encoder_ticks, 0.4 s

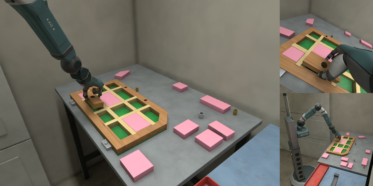R joints 27 44 112 -8 33, 562 -218 78, 15 29 -95, 60 -79 -15, 29, tips 15 16 124, 15 76 126, 6 45 64. Torso joints 745. Base. Camera -225 -505 524, 88 7 -48, 5 -100 -5
2353,2546,3328,1952,2423,29,15,16,124,15,76,126,6,45,64,745,0,0,2048

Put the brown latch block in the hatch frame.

2348,2551,3323,1953,2425,13,15,23,123,15,69,125,6,45,64,745,0,0,2048
